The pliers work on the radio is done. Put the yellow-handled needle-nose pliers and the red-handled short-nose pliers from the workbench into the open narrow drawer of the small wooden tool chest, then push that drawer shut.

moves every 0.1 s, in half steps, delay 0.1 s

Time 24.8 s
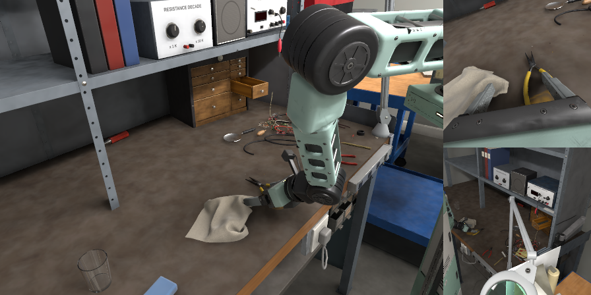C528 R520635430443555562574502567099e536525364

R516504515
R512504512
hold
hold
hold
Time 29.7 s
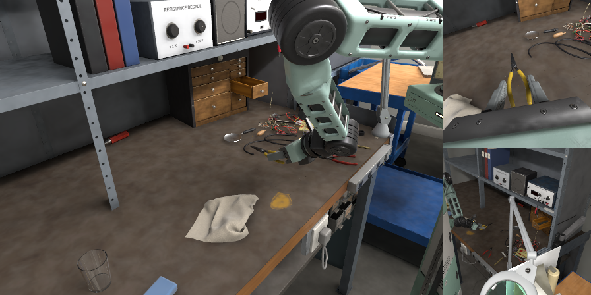C528 R534616457443553563574500567044e532517382

R513456608505502505500e494490586
R513456606505502505500e498490583
R515456606505502505500e501488579
R515454606504502503500e509482583
R515456606504502503500e511476581
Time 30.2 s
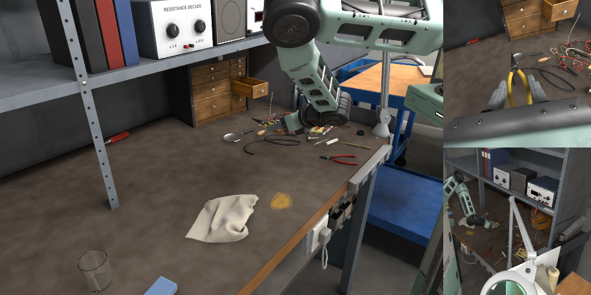C528 R537606485442548566575500566044e530514404

R515458606502504502500e515476578
R515458606e520474576
R515460604498502498500e524470573
R517460606497502495500e529468572
R515464606493502495500e531468570
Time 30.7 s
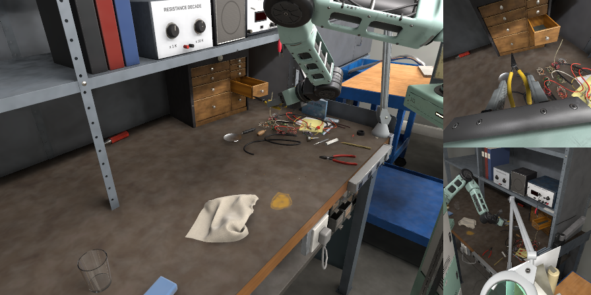C528 R540596513444548567577500564044e535508424

R515466606491504492500e536464567
R515466606489504492500e541466570
R516470600488502490500e544468566
R516470596486502489500e546472564
R513476577488502490500e538478551
